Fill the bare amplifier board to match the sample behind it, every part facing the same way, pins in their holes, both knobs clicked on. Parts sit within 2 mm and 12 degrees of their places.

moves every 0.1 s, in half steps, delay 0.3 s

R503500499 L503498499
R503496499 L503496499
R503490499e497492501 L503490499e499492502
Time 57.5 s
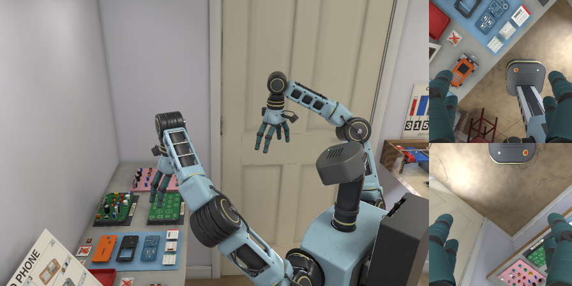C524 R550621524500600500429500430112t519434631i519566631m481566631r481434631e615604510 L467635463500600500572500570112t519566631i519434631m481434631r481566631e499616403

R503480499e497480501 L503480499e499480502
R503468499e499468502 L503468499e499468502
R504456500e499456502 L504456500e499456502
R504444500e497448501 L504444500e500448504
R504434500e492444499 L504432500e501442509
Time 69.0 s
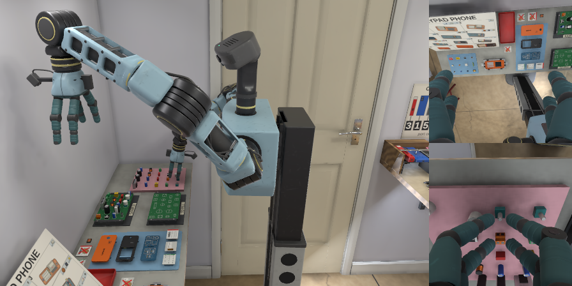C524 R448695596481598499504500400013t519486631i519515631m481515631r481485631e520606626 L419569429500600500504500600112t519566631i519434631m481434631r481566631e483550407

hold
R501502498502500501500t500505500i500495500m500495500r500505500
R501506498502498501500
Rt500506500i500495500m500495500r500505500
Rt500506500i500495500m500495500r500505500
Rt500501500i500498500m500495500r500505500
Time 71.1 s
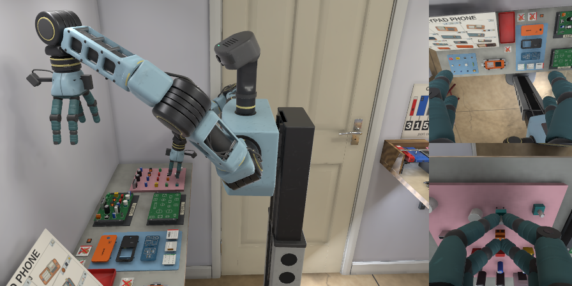C524 R448691595480598500504500400001t519492631i519510631m481506630r481494630e522606626 L419569429500600500504500600112t519566631i519434631m481434631r481566631e483550407

R511482373500502500500i500489496m500493497r500507497
R513494352t500504498i500493497m500496498r500504498
R515506342
R517518343t500506498i500492497m500495498r500505498
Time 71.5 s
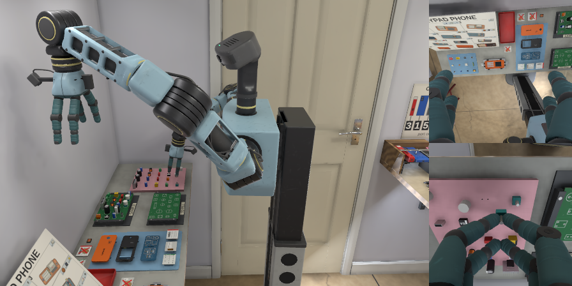C524 R449684581480598500504501400001t519492631i519510631m481506630r481494630e518605626 L419569429500600500504500600112t519566631i519434631m481434631r481566631e483550407

R515530362i500491496m500494497r500506497
R513536389t500507498i500489496m500493497r500507497
R510532427t500508497i500488495m500492496r500508496
R508522460i500487494m500491496r500509496
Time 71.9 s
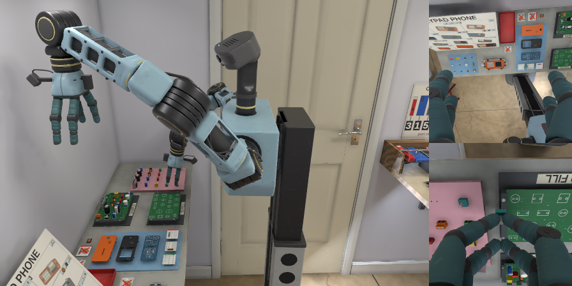C524 R451686560480598501503502400001t519492631i519510631m481506630r481494630e497605622 L419569429500600500504500600112t519566631i519434631m481434631r481566631e483550407

R505512483t500508496
Rt500506497i500491496m500494498r500506498
Rt500504498i500494497m500497499r500503499
hold
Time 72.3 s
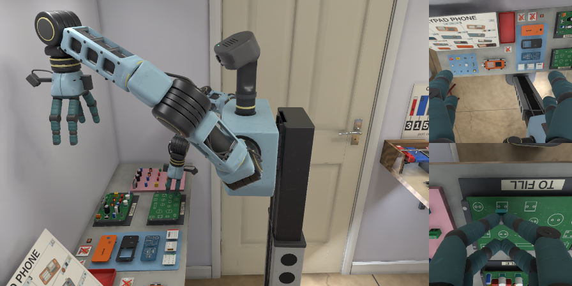C524 R452691551480598500503501400001t519492631i519509631m481506630r481494630e487608617 L419569428500600500505500600112t519566631i519434631m481434631r481566631e483550407

hold
R502500501
R502502501
R504504502
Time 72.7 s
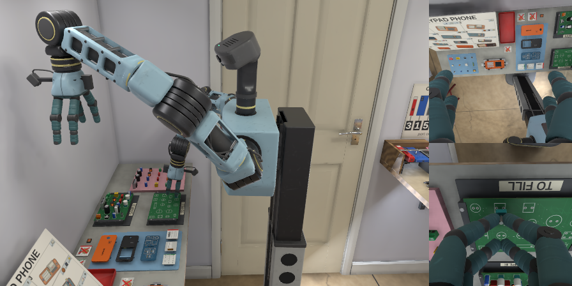C524 R452691551480598500503501400002t519492631i519510631m481506630r481494630e487608617 L419569428500600500504500600112t519566631i519434631m481434631r481566631e483550407

R504506502497500501500
R504506502
R504506502
R502506501
R502506501
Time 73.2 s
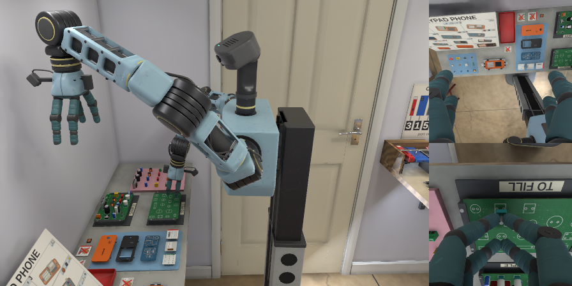C524 R452692551480598499503500400002t519492631i519510631m481506630r481494630e488608618 L419569428500600500504500600112t519566631i519434631m481434631r481566631e483550407

R502506501
R503506499
R503506499
hold
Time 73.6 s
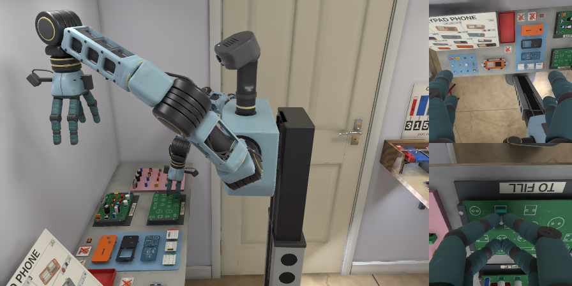C524 R452693551480598499503499400002t519492631i519510631m481506630r481494630e488609618 L419569429500600500504500600112t519566631i519434631m481434631r481566631e483550407

R502506501
R502506501
hold
hold
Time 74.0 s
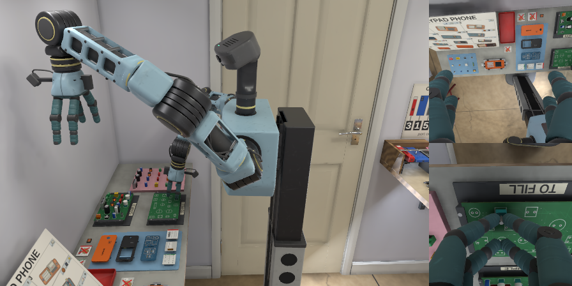C524 R452694551480598499503500400002t519492631i519510631m481506630r481494630e488609618 L419569429500600500504500600112t519566631i519434631m481434631r481566631e483550407

Ri500492497
Rt500505498i500491497m500495498r500505498
Rt500506498i500490496m500494497r500506497
Ri500489496m500493497r500507497
Rt500507497i500488495m500492496r500508496
Rt500504498i500494497m500496498r500504498
Rt500500499i500501500m500501500r500499500
R503500499t500498500i500502500m500503500r500497500
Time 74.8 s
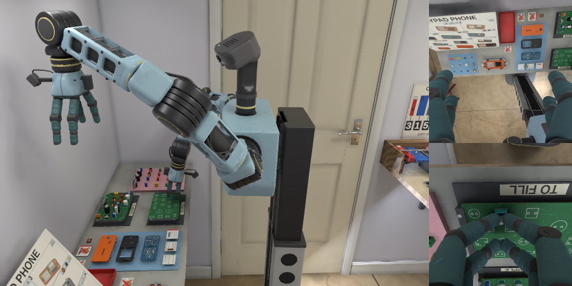C524 R452694551480598499503499400002t519492631i519510631m481507630r481493630e488609617 L419569428500600500504500600112t519566631i519434631m481434631r481566631e483550407

Rt500495500i500504500m500504500r500496500
R501496498t500493500i500506500m500506500r500494500
R500492500t500494500i500506500
R502480501t500497500i500502500m500504501r500496501
R501464503i500499500
R500456515t500501500
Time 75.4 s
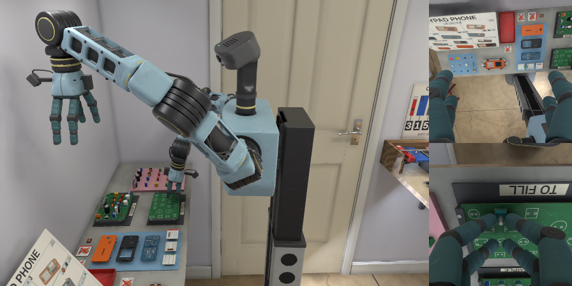C524 R452694551480598499503499400014t519486631i519515631m481512630r481488630e488609617 L419569429500600500504500600112t519566631i519434631m481434631r481566631e483550407

R498458536m500501500r500499500
R495470569
R489482606
R488494629
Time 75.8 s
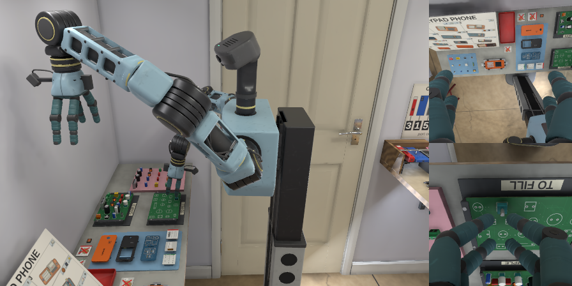C524 R452688553480598499504499400013t519485631i519515631m481514631r481486631e491607619 L419569428500600500504500600112t519566631i519434631m481434631r481566631e483550407

R487504637503500499500
R490514619
R492524588
R496528552
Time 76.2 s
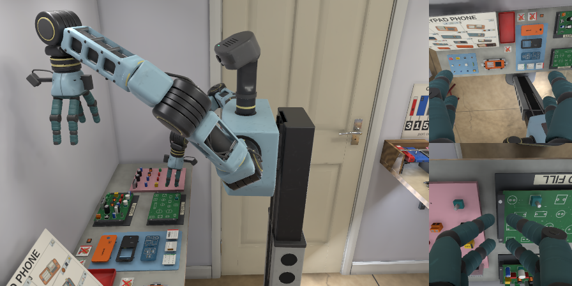C524 R449687573480598499504499400013t519486631i519515631m481514631r481486631e508605625 L419569429500600500504500600112t519566631i519434631m481434631r481566631e483550407

R498524525
R501516509
hold
hold
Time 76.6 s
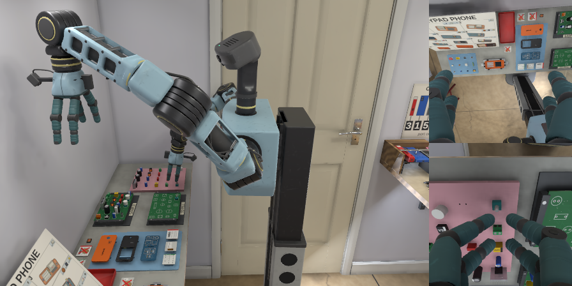C524 R449690582480598499504500400013t519486631i519515631m481514631r481486631e514605626 L419569429500600500504500600112t519566631i519434631m481434631r481566631e483550407

hold
hold
R503502499
R503506499
R503514499
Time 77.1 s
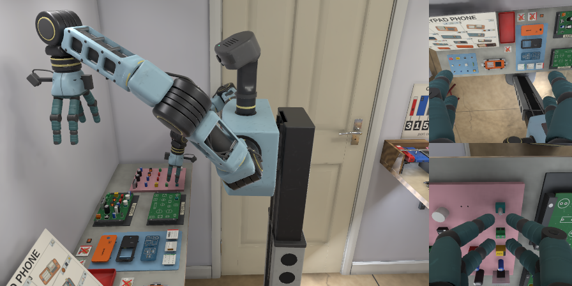C524 R449692582480598500504500400013t519486631i519515631m481514631r481486631e514606626 L419569429500600500504500600112t519566631i519434631m481434631r481566631e483550407

R503522499
R503522499
R502518501
hold
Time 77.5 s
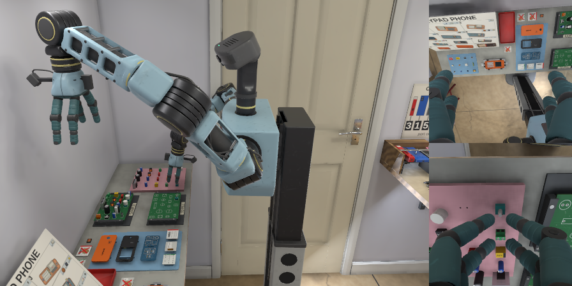C524 R449693582480598500504500400013t519486631i519515631m481514631r481486631e513606626 L419569429500600500504500600112t519566631i519434631m481434631r481566631e483550407

hold
R501500498
hold
hold
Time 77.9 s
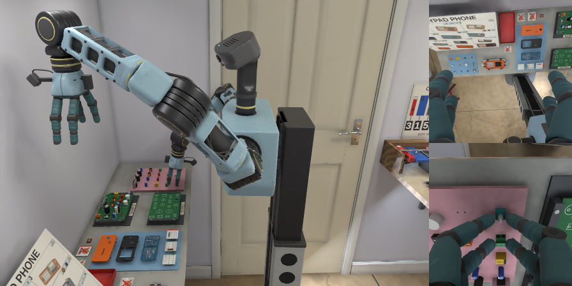C524 R449696582480598500504500400013t519486631i519515631m481514631r481486631e512606625 L419569429500600500504500600112t519566631i519434631m481434631r481566631e483550407

hold
R503502499499502502500t500505500i500495500m500496500r500504500
hold
R503502499t500505500m500496500r500504500
Rt500505500i500495500m500495500r500505500
Rt500501500i500495500
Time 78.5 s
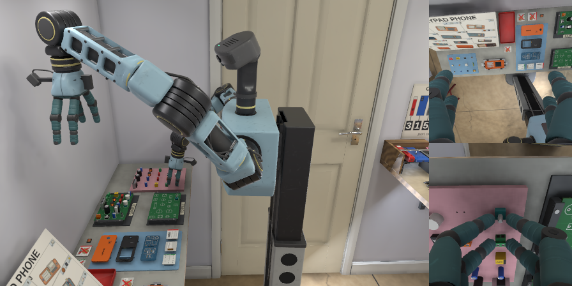C524 R448696582480598500503500400009t519488631i519513631m481513631r481487631e512606625 L419569429500600500504500600112t519566631i519434631m481434631r481566631e483550407

Ri500499500m500496500r500505500
Rt500502499i500498499r500503500
Rt500506498i500493497m500496498r500504498
Rt500509497i500488495m500491496r500508496
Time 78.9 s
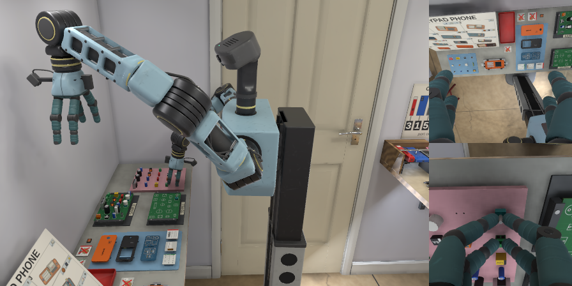C524 R449696582480598499503500400004t519490632i519510632m481508631r481492631e512606625 L419569429500600500504500600112t519566631i519434631m481434631r481566631e483550407

Rt500509496i500487494m500490495r500510495
Rt500509496
hold
R501498498
R501490498
R501474498
R503454493
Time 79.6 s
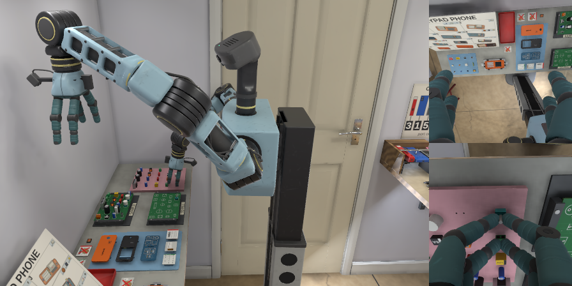C524 R449696582480598499503500400001t519492631i519509631m481506630r481494630e512606625 L419569429500600500504500600112t519566631i519434631m481434631r481566631e483550407

R506434470
R507422440
R511424399e444490494
R512436365e396486479
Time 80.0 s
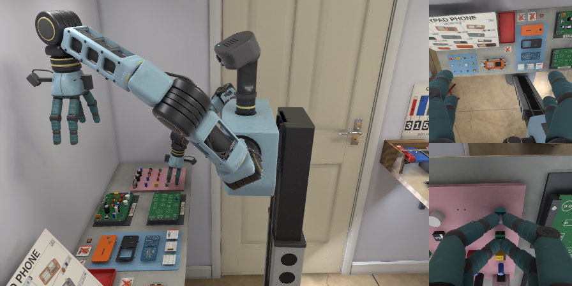C524 R448692582480598499503500400001t519492631i519509631m481506630r481494630e514606626 L419569429500600500504500600112t519566631i519434631m481434631r481566631e483550407

R515464342
R517492336
R515522351
R515544379
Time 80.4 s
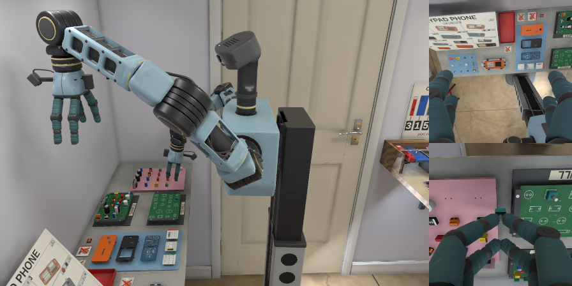C524 R450681566479598499503500400001t519492631i519509631m481506630r481494630e502604624 L419569429500600500504500600112t519566631i519434631m481434631r481566631e483551407

R512556418
R510558454
R506546481
R505530493e486510486
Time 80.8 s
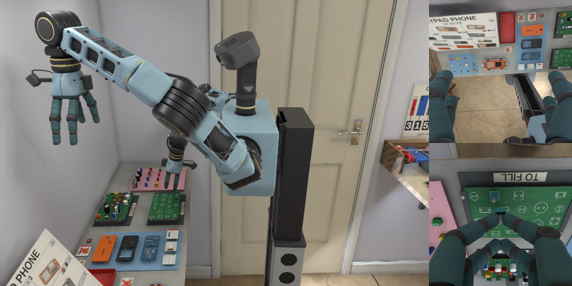C524 R451684545480598501503501400001t519492631i519509631m481506630r481494630e480607613 L419569428500600500505500600112t519566631i519434631m481434631r481566631e483550407

R503516499
hold
hold
hold
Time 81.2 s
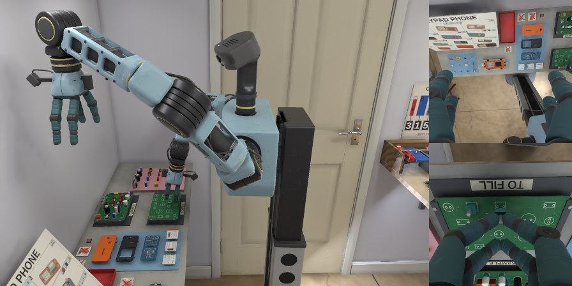C524 R452691541480598500503500400001t519492631i519509631m481506630r481494630e477609610 L419569429500600500504500600112t519566631i519434631m481434631r481566631e483551407

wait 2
R502500501498500499500
R501502503497500501500
hold
R502504501497500501500
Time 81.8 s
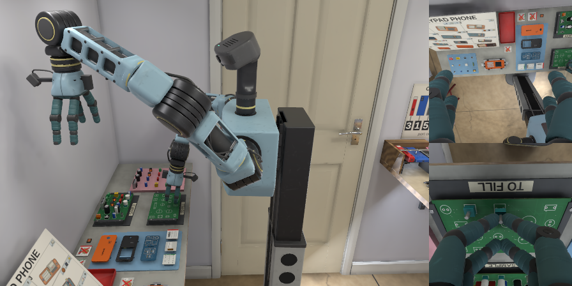C524 R452692541480598499503500400001t519492631i519509631m481506630r481494630e477609610 L419569428500600500504500600112t519566631i519434631m481434631r481566631e483551407

R502504501
R502504501
R502506501
hold
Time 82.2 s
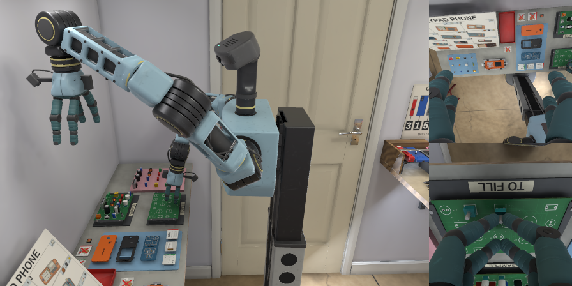C524 R452692541479598498503499400001t519492631i519509631m481506630r481494630e478609611 L419569428500600500504500600112t519566631i519434631m481434631r481566631e483551407

R502506501
R502506501
R502506501
R503506499
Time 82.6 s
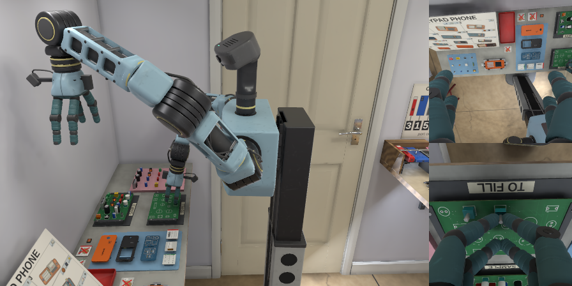C524 R452693541479598498503498400001t519492631i519509631m481506630r481494630e478610611 L419569428500600500504500600112t519566631i519434631m481434631r481566631e483551407

hold
hold
hold
R502500501t500506498i500490496m500493497r500507497
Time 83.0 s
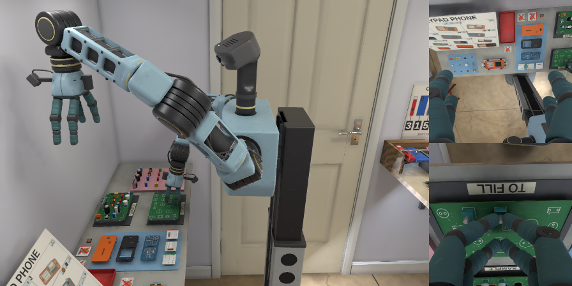C524 R452694541479598498503498400001t519492631i519509631m481506630r481494630e478610611 L419569428500600500504500600112t519566631i519434631m481434631r481566631e483551407

R502498501t500502499i500497499m500498499r500502499
Rt500499500i500501500m500501500r500499500
Rt500497500i500503500m500503500r500497500
R502494501t500495500i500505500m500505500r500495500
R502486501t500491499i500508499m500508500r500491500
R500472500499498502500t500494500i500506500m500508501
R497458503499496502500i500503500
R485454516500482500500
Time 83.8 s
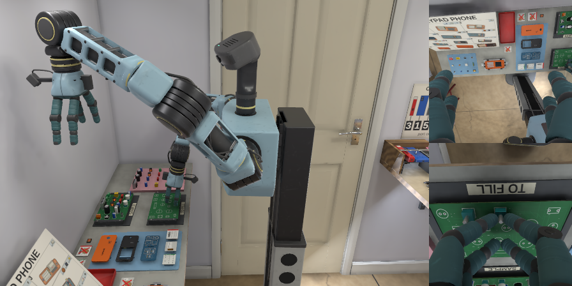C524 R452694541479598498503498400009t518488631i519513631m481510630r481490631e478610611 L419569428500600500504500600112t519566631i519434631m481434631r481566631e483551407

R465458533500466500500
R440472558501446498500m500501500
R418484579502430501500
R403492594502420501500
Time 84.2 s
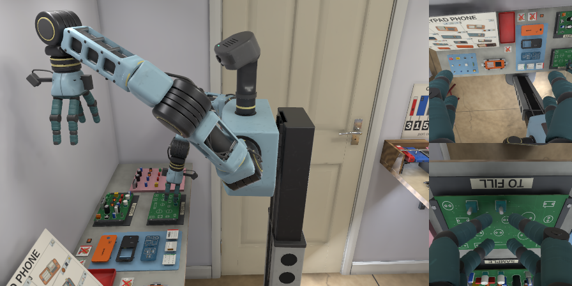C524 R451688542479598497507498400019t518483631i519517631m481516631r481484631e481607614 L419569428500600500504500600112t519566631i519434631m481434631r481566631e483551407

R396496600502414501500
R395498604502412501500
R397496605501410503500e496490500
R403496601501412503500e484492491
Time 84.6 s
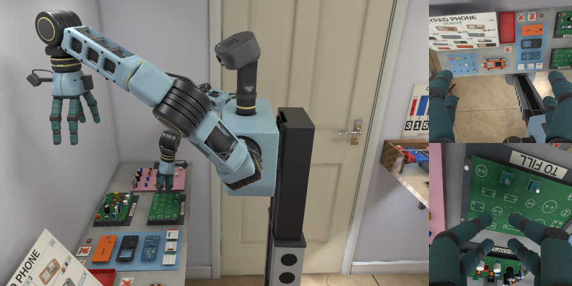C524 R438686553482598490542498409018t518483631i519517631m481517631r481484631e488603618 L419569429500600500504500600112t519566631i519434631m481434631r481566631e483551407

R412496594500418504500
R433500570502436505500
R457506547503456503500
R479522524503474503500
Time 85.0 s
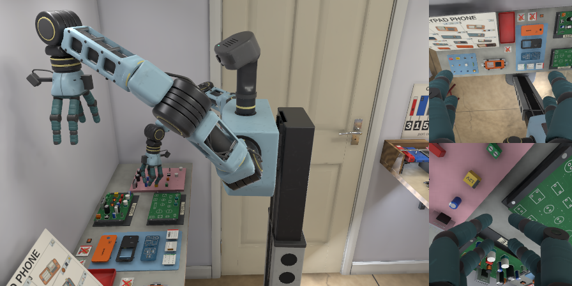C524 R423686569489598483578498438018t518483631i519517631m481517631r481484631e487602618 L419569429500600500504500600112t519566631i519434631m481434631r481566631e483550407

R492536510
R498546504
R502550501
R502540501
